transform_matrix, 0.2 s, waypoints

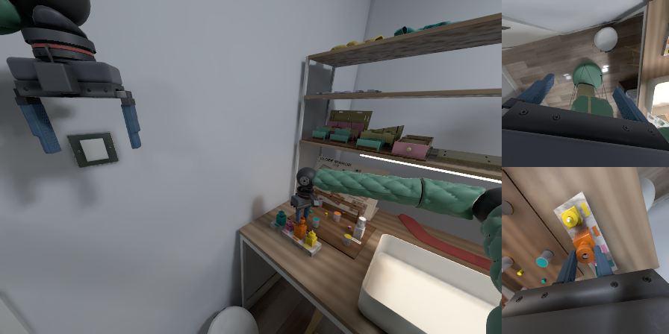R 702 -430 130, 0 0 -100, -13 99 0, 31. L 499 153 562, 0 0 -100, 0 -100 0, 110. Base. Camera 151 -27 627, 90 -26 -35, -27 -96 0
right matrix: -0.991 -0.134 0.001 0.702 -0.134 0.991 -0.001 -0.430 -0.001 -0.001 -1.000 0.130; gripper: 0.031
left matrix: 1.000 0.001 -0.003 0.499 0.001 -1.000 0.002 0.153 -0.003 -0.002 -1.000 0.562; gripper: 0.110
base: 0.000 0.000 0.000

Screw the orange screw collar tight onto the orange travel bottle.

right matrix: -0.991 -0.133 0.004 0.702 -0.133 0.991 -0.001 -0.431 -0.003 -0.001 -1.000 0.117; gripper: 0.023
left matrix: 1.000 0.000 -0.001 0.498 0.000 -1.000 0.001 0.152 -0.001 -0.001 -1.000 0.563
